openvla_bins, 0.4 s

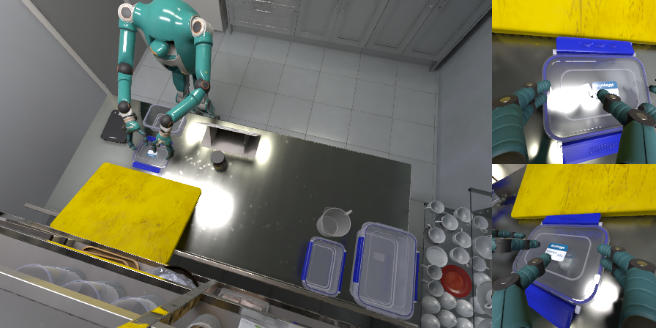R -640 -112 1500, 30 93 21, -93 24 27, 72, tips 0 -43 145, 12 43 147, -12 49 146. L -504 -61 1481, -33 72 61, -91 -42 0, 73, tips 0 44 145, 12 -42 146, -12 -49 146. Base. Camera 2246, -4 -35 -93

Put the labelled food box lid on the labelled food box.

130 91 69 128 128 128 116 128 128 128 128 128 128 128 124 128 130 92 69 128 128 128 116 128 128 128 128 128 128 128 132 128 128 128 128
